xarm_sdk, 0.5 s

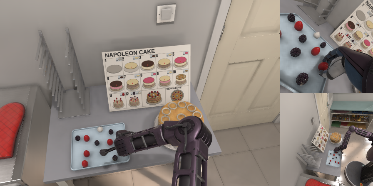R 504 15 825, 0 0 -100, 98 19 0, 23, tips 13 20 104, 20 57 106, 5 55 106, -8 34 55, -18 33 50. Base. Camera 43 -89 1721, 65 3 -76, 3 -100 -1
arm.set_servo_cartesian([504.4, 15.2, 824.9, -180.0, 0.0, 101.1])
arm.set_gripper_position(243)
arm.move_thumb(12.7, 20.2, 104.5)
arm.move_index(20.0, 56.8, 105.9)
arm.move_middle(5.3, 54.7, 105.8)
arm.move_ring(-8.3, 34.2, 55.3)
arm.move_little(-17.9, 32.5, 49.9)
base.move(0.0, 0.0, 0.0)

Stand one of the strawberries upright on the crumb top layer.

arm.set_servo_cartesian([504.7, 13.9, 845.8, -179.9, 0.0, 101.1])
arm.set_gripper_position(65)
arm.move_thumb(12.6, 29.2, 103.6)
arm.move_index(20.2, 51.8, 105.1)
arm.move_middle(5.3, 53.7, 104.7)
arm.move_ring(-8.3, 34.3, 52.3)
arm.move_little(-18.1, 33.3, 46.3)
base.move(-0.1, 0.1, 0.0)
